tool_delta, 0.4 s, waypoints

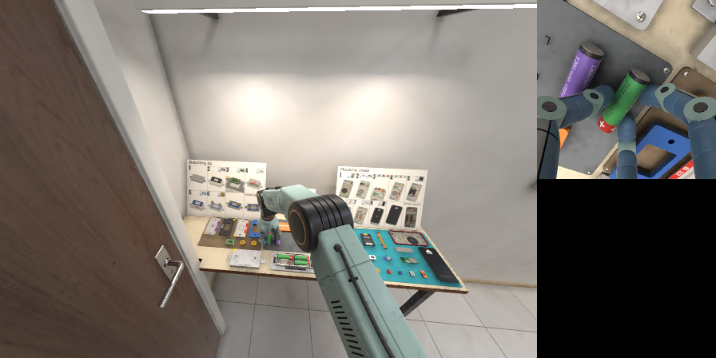R -3 721 527, -1 100 0, -100 -1 9, 26, tips 0 -21 147, 18 11 147, -18 11 147. Base. Camera 737, 0 58 81, 100 0 0

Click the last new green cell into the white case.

R500500500500500500483t500500499i494497500m505497500 B500500500
